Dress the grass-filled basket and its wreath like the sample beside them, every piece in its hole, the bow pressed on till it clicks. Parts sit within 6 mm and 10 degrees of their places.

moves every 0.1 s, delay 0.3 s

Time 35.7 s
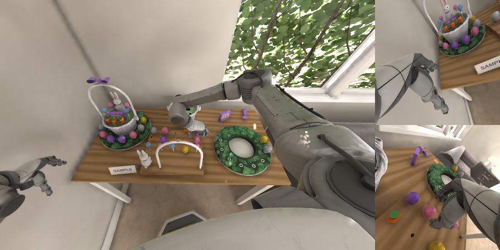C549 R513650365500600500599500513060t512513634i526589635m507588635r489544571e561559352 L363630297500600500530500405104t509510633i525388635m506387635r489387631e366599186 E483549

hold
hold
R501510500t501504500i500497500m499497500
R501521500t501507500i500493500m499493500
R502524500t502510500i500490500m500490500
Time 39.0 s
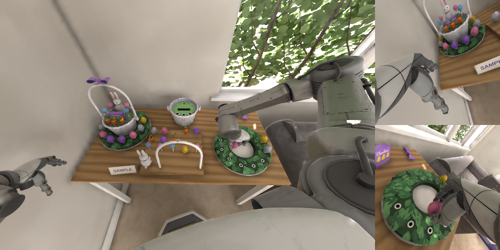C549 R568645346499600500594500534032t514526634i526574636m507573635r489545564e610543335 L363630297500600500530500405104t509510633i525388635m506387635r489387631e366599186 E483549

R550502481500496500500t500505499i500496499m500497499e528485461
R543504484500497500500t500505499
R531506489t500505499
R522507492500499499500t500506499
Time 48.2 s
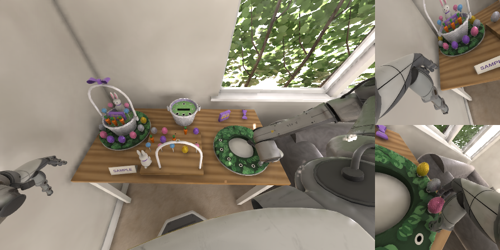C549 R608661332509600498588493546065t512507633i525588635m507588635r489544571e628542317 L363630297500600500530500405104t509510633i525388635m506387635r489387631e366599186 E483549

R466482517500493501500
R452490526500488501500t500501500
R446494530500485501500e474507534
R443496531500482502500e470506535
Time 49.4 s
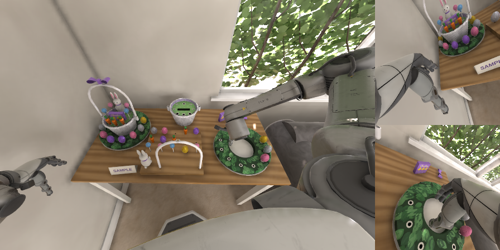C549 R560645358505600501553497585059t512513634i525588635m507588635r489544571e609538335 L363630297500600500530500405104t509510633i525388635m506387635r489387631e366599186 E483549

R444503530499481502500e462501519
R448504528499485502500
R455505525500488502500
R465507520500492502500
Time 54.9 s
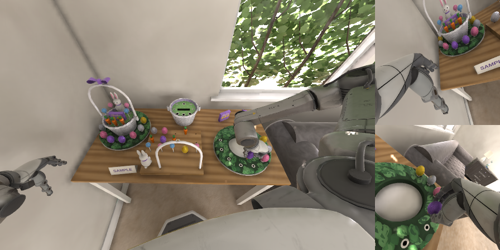C548 R583647330499600501600501504031t514525634i526574636m507572635r489545564e620543326 L363630297500600500530500405104t509510633i525388635m506387635r489387631e366599186 E483549

hold
hold
hold
hold
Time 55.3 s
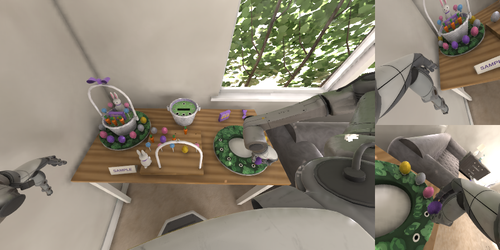C549 R591649325500600500600500496031t514525634i526574636m507572635r489545564e626542320 L363630297500600500530500405104t509510633i525388635m506387635r489387631e366599186 E483549

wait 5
R499500499
hold
hold
R501499499
R501500499
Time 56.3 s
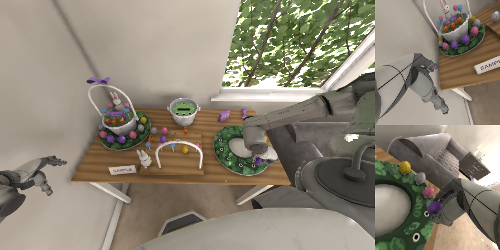C548 R591649325500600500600500496031t514525634i526574636m507572635r489545564e626542320 L363630297500600500530500405104t509510633i525388635m506387635r489387631e366599186 E483549

R500504498
R500509497501500500500
R500511497502500499500
R500512498
R500512499
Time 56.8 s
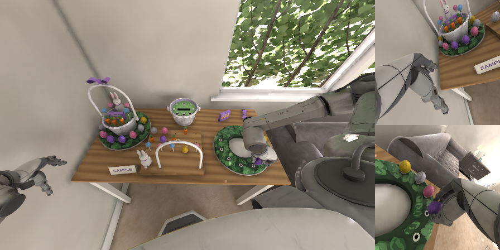C548 R591651324500600500600500496031t514525634i526574636m507572635r489545564e625544321 L363630297500600500530500405104t509510633i525388635m506387635r489387631e366599186 E483549

R501511499
R500507499
hold
hold
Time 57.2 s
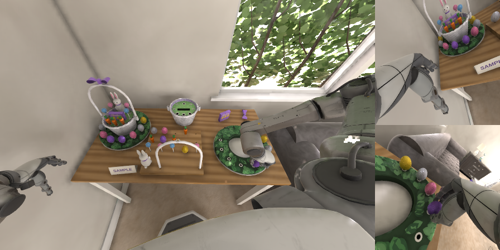C549 R591656324501600502600499496031t514525634i526574636m507572635r489545564e624547322 L363630297500600500530500405104t509510633i525388635m506387635r489387631e366599186 E483549

Rt500505499i500496499
Rt500505499
Rt500505499i500497499r500500501
Rt500504500m500499500
R501500499t500502500i500499500r500500501
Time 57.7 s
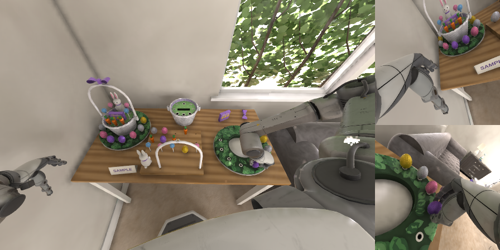C549 R590657324501600502600499496032t514525634i526574636m507572635r489545564e623549322 L363630297500600500530500405104t509510633i525388635m506387635r489387631e366599186 E483549

Rt500500499i500501500m500501500r500500499
Rt500499500r500500499
R500499499t500499500i500501500m500501500
R500493499t500499500i500501500m500502500
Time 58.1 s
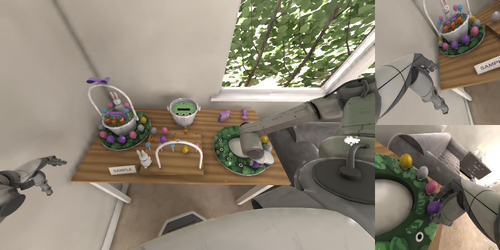C549 R591657324501600502600500496032t514525635i526574635m507572635r489545565e624549322 L363630297500600500530500405104t509510633i525388635m506387635r489387631e366599186 E483549

R500486499t500497500i500503500m500504500
R500480499t499494500i500507500m500508500r500499502
R498477501t499492500i500510500m500510500r500499505
R486476509500499500500t499491500i499510500m500511500r500499505
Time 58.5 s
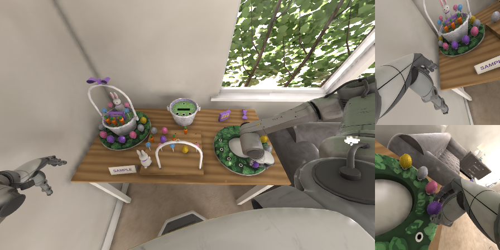C549 R591656324501600502600499496035t514523634i526575635m507573635r489545564e624548322 L363630297500600500530500405104t509510633i525388635m506387635r489387631e366599186 E483549

R471477518500498500500t499495500r500500504
R458481525500497500500m500504500r500500503e473502528
R450486529500497500500i500501500e464506535
R445489530500496500500
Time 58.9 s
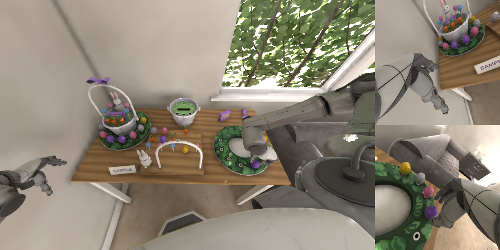C548 R588647326500600502600500496053t513515634i526585636m507585635r489544568e625543321 L363630297500600500530500405104t509510633i525388635m506387635r489387631e365599186 E483549

R443490528500496500500
R443492526500495500500
R443493526500495501500
R442494525500495501500
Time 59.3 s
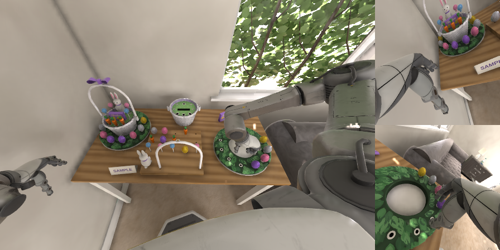C549 R569641337501600502600499501059t512513634i525588635m507588635r489544571e612545333 L363630297500600500530500405104t509510633i525388635m506387635r489387631e366599186 E483549

R442495524500495501500e446499524
R441496522500494501500e441493522
R441496521500494500500
R441497519500494500500e442499513
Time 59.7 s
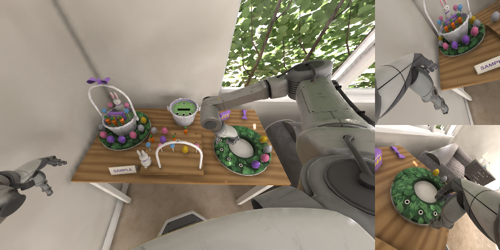C549 R545638348501600501600499507059t512513634i525588635m507588635r489544571e592549345 L363630297500600500530500405104t509510633i525388635m506387635r489387631e366599186 E483549

R440499518500494501500e438496509
R440500517501494501500e440497505 Le500500502
R439500515501495501500
R440504512500495501500
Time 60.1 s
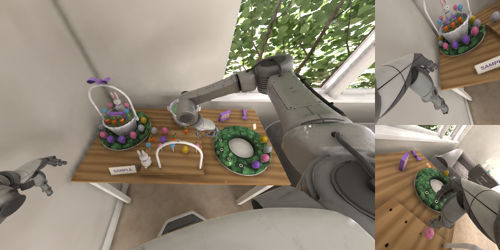C549 R521637357501600500599499515059t512513634i525588635m507588635r489544571e568548352 L363630297500600500530500405104t509510633i525388635m506387635r489387631e366599186 E483549

R439503511500495501500
R440508508501495501500
R440511505501496501500
R446515502501497501500
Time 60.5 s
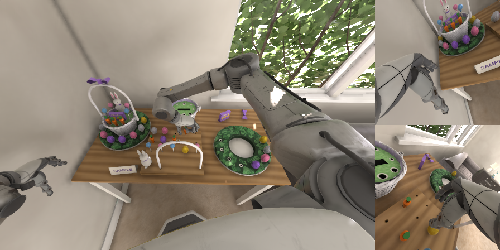C549 R495638363501600500597499523059t512513634i525588635m507588635r489544571e544549353 L363631297500600500530500405104t509510633i525388635m506387635r489387631e367599186 E483549

R455519500501497501500
R471522498
R485522498
R495514499
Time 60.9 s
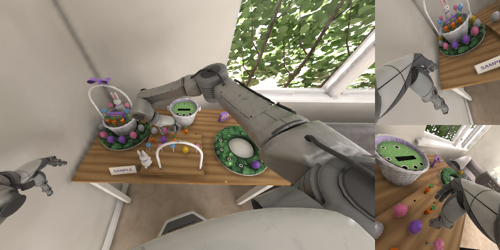C549 R470642366501600499596499528059t512513634i525588635m507588635r489544571e520555347 L364631296500600500530500405104t509510633i525388635m506387635r489387631e367599186 E483549

hold
R502500499
hold
hold
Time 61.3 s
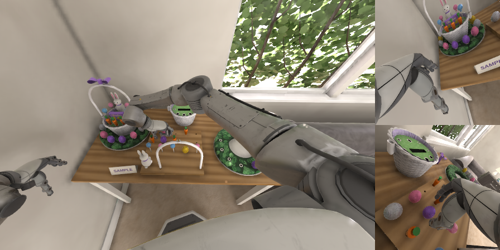C549 R461650365501600500596499529059t512513634i525588635m507588635r489544571e510562342 L364631297500600500530500405104t509510633i525388635m506387635r489387631e367599186 E483549

hold
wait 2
R502499500
hold
hold
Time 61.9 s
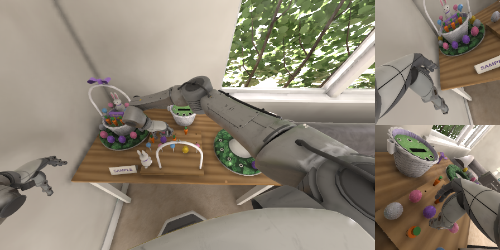C549 R461651365500600500596500529059t512513634i525588635m507588635r489544571e510562342 L364631297500600500530500405104t509510633i525388635m506387635r489387631e367599186 E483549

R502499499
hold
R502500499t500501500i500498500m500498500
R501509499t501505500i500495500m500495500
R501519499500499501500t501508500i500492500m500492500
R501523499t502510500i500490500m500490500
R501519499t502511500i500489500m500489500
R501510499t502509500i500495500m500495500
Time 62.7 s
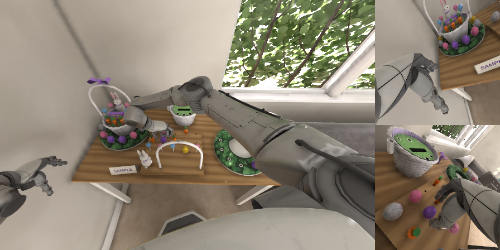C549 R461652365500600500596500529056t513514634i525586636m507586635r489544571e510563342 L364631297500600500530500405104t509510633i525388635m506387635r489387631e367599186 E483549

Rt501504500i500495500m500495500
R502500499t500501499i500498499m500499499
Rt500504498i500496499m500498499r500500497
Rt500506498
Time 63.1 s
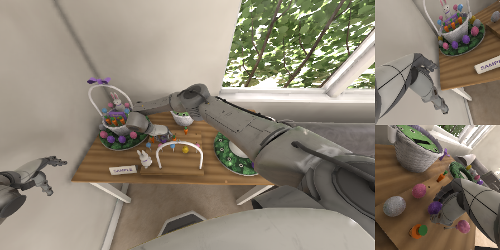C549 R461660365500600500595500530033t514526635i526575636m507575635r489544571e509568340 L364631297500600500530500405104t509510633i525388635m506387635r489387631e367599186 E483549

Rt500507499m500498500r500500497
Ri499496500r500500497
hold
R501499499t500505499m500497499r500500497
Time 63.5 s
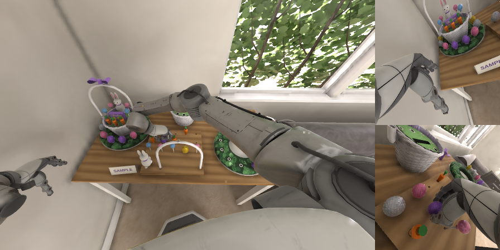C549 R461660365500600500595500530033t514525634i526574635m507574635r489544569e509568340 L364631297500600500530500405104t509510633i525388635m506387635r489387631e367599186 E483549

R501494500
R501488499
R501481500t500506499r500501499
R503476501
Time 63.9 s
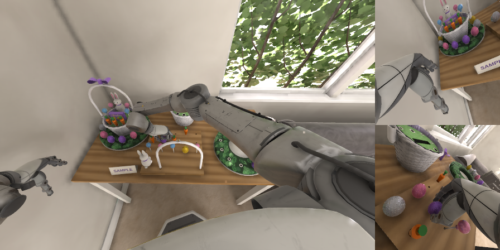C549 R461660365500600500595500530032t515526634i526574636m507574635r489544566e509568340 L364631297500600500530500405104t509510633i525388635m506387635r489387631e367599186 E483549

R511470507
R523466514499499500500
R540470518499497500500
R555479517500496500500
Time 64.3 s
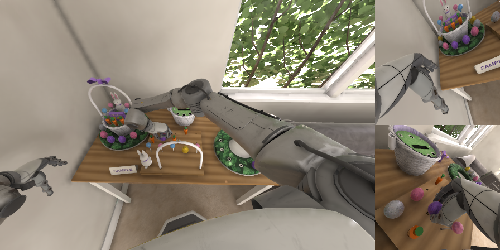C549 R461653366500600500595500530032t514525634i526574636m507574635r489545564e511563342 L364631297500600500530500405104t509510633i525388635m506387635r489387631e367599186 E483549

R564488510500496500500
R567493501500495499500
R567497492499495499500
R565499485499494499500
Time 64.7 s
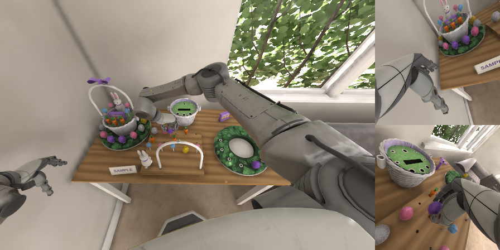C549 R476642372499600500594501534032t514525634i526574636m507574635r489545564e527552350 L364631297500600500530500405104t509510633i525388635m506387635r489387631e367599186 E483549

R564502480499494499500
R563503476500494499500
R562504473500494500500
R560504470499494500500
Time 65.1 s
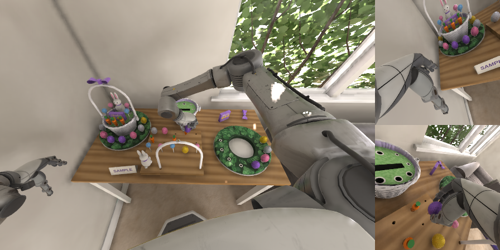C549 R502640370499600500591501541032t514525634i526574636m507574635r489545564e551545354 L363631296500600500530500405104t509510633i525388635m506387635r489387631e367599185 E483549

R559505467499494499500
R558506465499494499500
R556506463500495499500
R555506462500495499500
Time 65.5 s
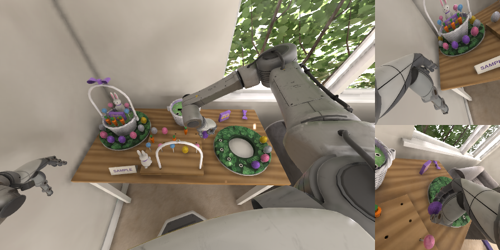C549 R527642360499600500587501549032t514525634i526574636m507574635r489545564e573541352 L363631297500600500530500405104t509510633i525388635m506387635r489387631e366599185 E483549

R553506460500496499500
R551507460499496500500
R545507463499497500500
R538507468500498499500
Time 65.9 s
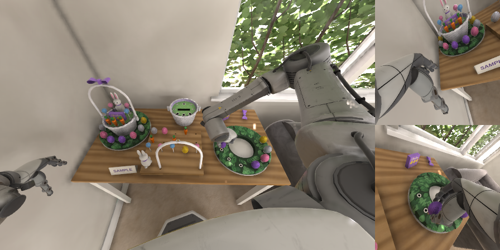C549 R550644345500600500583500556032t514525634i526574636m507574635r489545564e591539346 L363631297500600500530500405104t509510633i525388635m506387635r489387631e366599186 E483549

R528508475500499499500
R519507482
R510504490
hold
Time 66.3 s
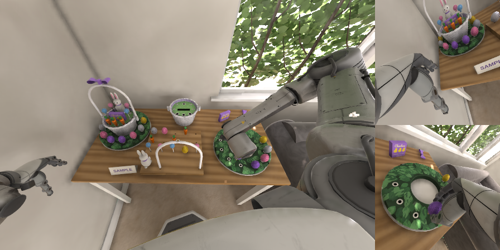C548 R569647331499600500580501560032t514525634i526574636m507574635r489545564e606540338 L363631297500600500530500405104t509510633i525388635m506387635r489387631e366599186 E483549

hold
R500500499
hold
hold
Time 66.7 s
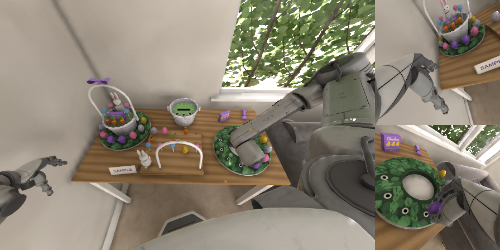C549 R574649326500600500580500560032t514525634i526574636m507574635r489545564e609542335 L363631297500600500530500405104t509510633i525388635m506387635r489387631e366599186 E483549

R500499499500499500500
hold
hold
hold
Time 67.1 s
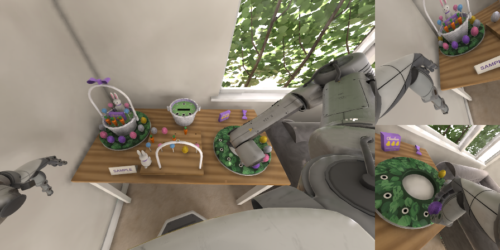C549 R574650326500600500580500560032t514525634i526574636m507574635r489545564e609542335 L363631297500600500530500405104t509510633i525388635m506387635r489387631e366599186 E483549

hold
hold
R500500500
hold
R500500499
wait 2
R501504499502500501500t500506499i500496499m500499500
R501509498503500501500
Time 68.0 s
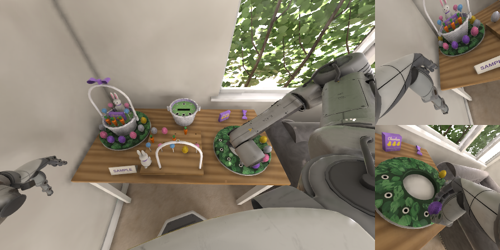C549 R574650326500600500579500561032t514525634i526574636m507574635r489545564e609542335 L363631297500600500530500405104t509510633i525388635m506387635r489387631e366599186 E483549

R501512498503500501500
R501513498503500501500
R501512499t500505500i499497499
R500511499t500504500
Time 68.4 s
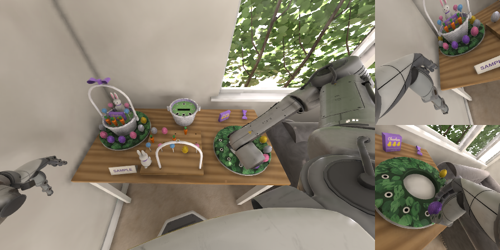C548 R574652326499600502579499561032t514525634i526574636m507574635r489545564e609544336 L363631297500600500530500405104t509510633i525388635m506387635r489387631e366599186 E483549

R500506499t500504499r500500501
R501502499t500505499
Rt500505499
hold
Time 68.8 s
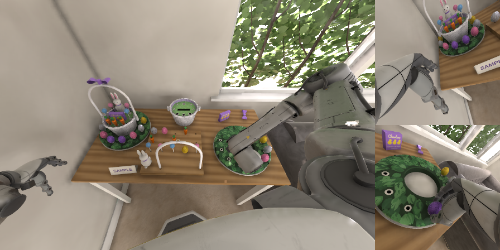C549 R574657326498600504579499561033t514525635i526574636m507574635r489545564e608549336 L363631297500600500530500405104t509510633i525388635m506387635r489387631e366599186 E483549

hold
Rt500502500i500498500m500499500
R500501500t500501500i500499500m500499500
Rt500499500i500501500m500501500
R500499499
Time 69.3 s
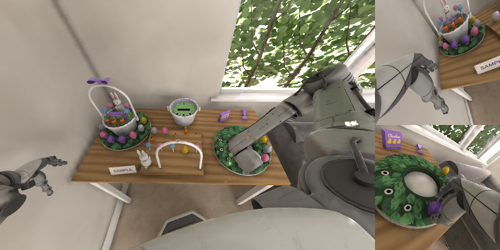C549 R574657326498600504579499561033t514525634i526574635m507574635r489545565e608550336 L363631297500600500530500405104t509510633i525388635m506387635r489387631e366599186 E483549

R501493499t500499500i500502500m500502500e497494501
R501487499t500499500m500502500e501487501
R501480499t499496500i500505500m500505500
R497477500t499493500i500509500m500509500r500499503
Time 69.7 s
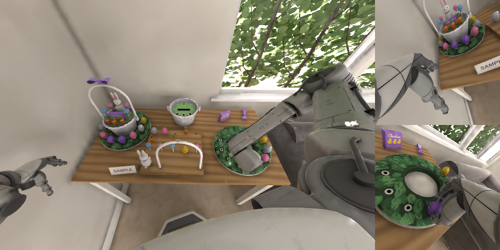C549 R574657326498600504579499561035t514524634i526575636m507575635r489545565e607550336 L363631297500600500530500405104t509510633i525388635m506387635r489387631e366599186 E483549

R484477508t498490500i500511500m500511500r500499505
R468478517500499500500i500508500r500499505
R454481524
R446483527500498499500t500499500m500502500r500500502
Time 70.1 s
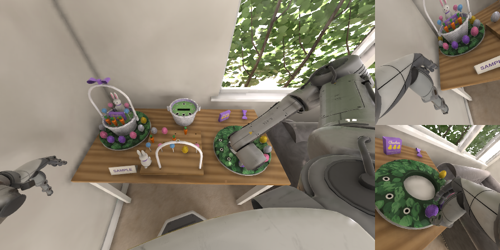C548 R573649326498600504579499561048t513519634i526582636m507582635r489544566e608544336 L363630297500600500530500405104t509510633i525388635m506387635r489387631e366599186 E483549

R443485528499497500500
R443486528499497500500
R444488529499497500500e454494517
R443490529500497500500
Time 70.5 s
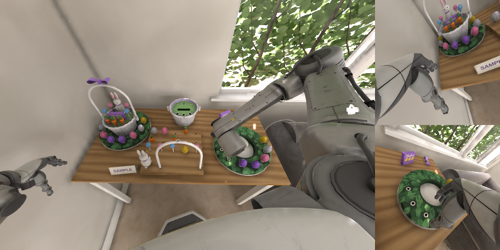C549 R553641336499600504578498563059t512513634i526588636m507588635r489543571e597540343 L363631297500600500530500405104t509510633i525388635m506387635r489387631e366599186 E483549

R442491530500497501500
R443491529500497501500
R443493529499497501500
R444494529500497501500
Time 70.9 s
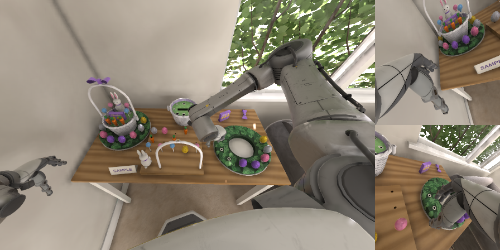C549 R530637348500600503575498566059t512513634i526588636m507589635r489544571e578538350 L363630297500600500530500405104t509510633i525388635m506387635r489387631e366599186 E483549

R443496530500497500500
R443498530500497500500
R443501530500497501500
R444504530500497501500
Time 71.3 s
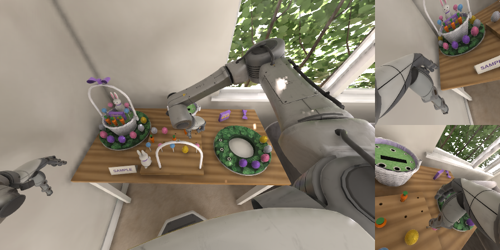C549 R506634360500600501573499568059t512513634i526588636m507589635r489544571e560538353 L363630297500600500530500405104t509510633i525388635m506387635r489387631e366599186 E483549

R445509529501497501500
R446514528501497501500
R454521525
R464527520501498501500
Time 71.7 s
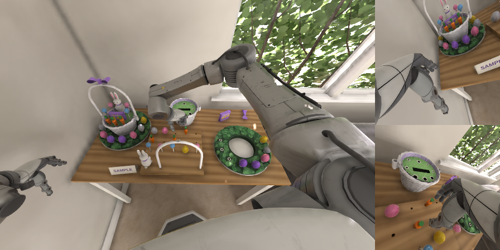C549 R481635372500600499570500571059t512513634i526588636m507589635r489544571e541542353 L364630297500600500530500405104t509510633i525388635m506387635r489387631e366599186 E483549

R478530513
R490527506
R499517502
hold
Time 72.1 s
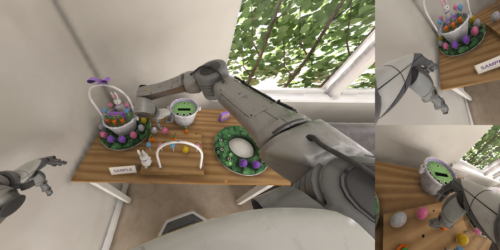C549 R463644382500600499568501573059t512513634i526588636m507589635r489544571e522551348 L364630296500600500530500405104t509510633i525388635m506387635r489387631e367599186 E483549

hold
R502499500
hold
hold
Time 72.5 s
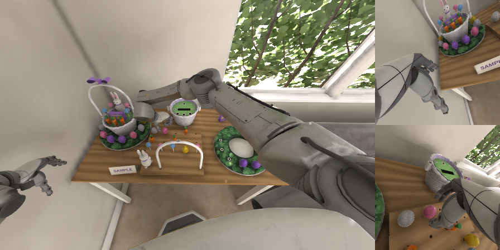C549 R461650383500600500568500573059t512513634i526588636m507589635r489544571e517557346 L364630296500600500530500405104t509510633i525388635m506387635r489387631e367599186 E483549

hold
hold
R502499500
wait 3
R502509499t501504500i500496500m500496500
R501520499t501507500i500493500m500493500
R501524499t502510500i500490500m500490500
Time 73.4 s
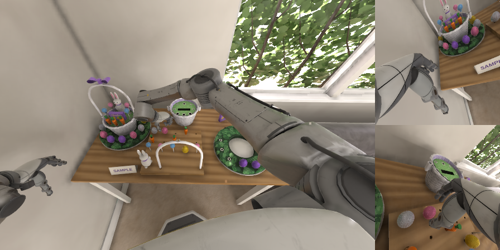C549 R461650383500600500568500573059t512513634i526588636m507589635r489544571e518557346 L364630297500600500530500405104t509510633i525388635m506387635r489387631e367599186 E483549

R501519499t502511500i500489500m500490500
R501510499t502510500i500494500m500490500
Rt501504500i500494500m500495500
Rt500500499i500497500m499500500
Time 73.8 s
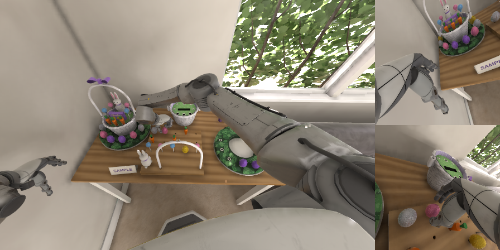C549 R461657383500600500568500573046t513519634i526581636m507582635r489544571e516562345 L364630297500600500530500405104t509510633i525388635m506387635r489387631e367599186 E483549

Rt500504499i499495499m500499499r500500498
Rt500506499i499497499r500500497
Ri499496499m500498499r500500497
Rt500505499i500497499r500500497
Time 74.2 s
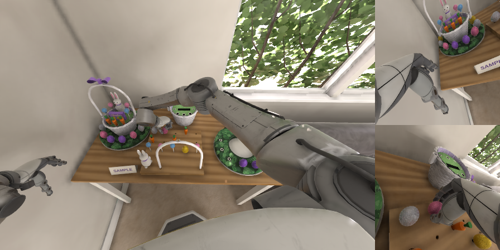C549 R461659383500600500568500573034t514525635i526574636m507575636r489544571e516564344 L364630297500600500530500405104t509510633i525388635m506387635r489387631e367599186 E483549

Rr500501497
R502498499m500499500
R502493499
R501487500
